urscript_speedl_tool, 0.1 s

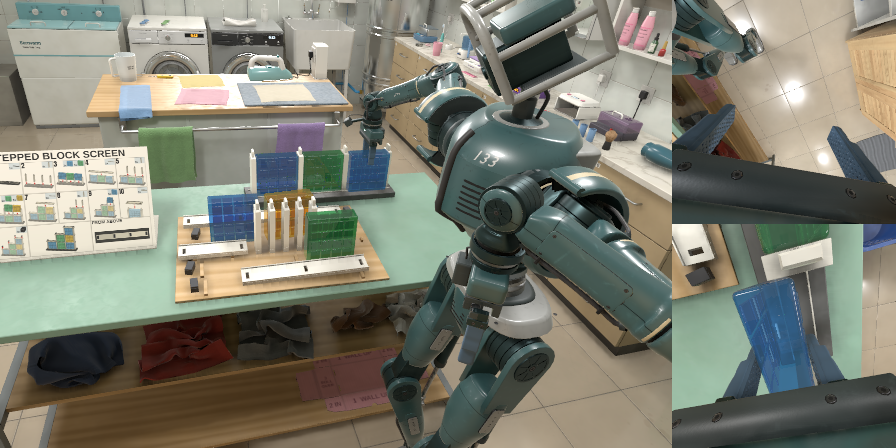R 166 698 1568, 0 100 0, -27 0 96, 50. L 235 481 507, 0 100 1, -35 0 -94, 110. Base. Camera 855, 4 53 85, 100 -7 0

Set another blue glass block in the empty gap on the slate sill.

speedl(in_tool([-0.003, 0.069, 0.000, 0.00, 0.00, 0.00]), a=5) # right
rq_move(163) # right
speedl(in_tool([0.000, 0.000, 0.000, 0.00, 0.00, 0.00]), a=5) # left
rq_move(0) # left
set_base([0.000, 0.000, 0.00])
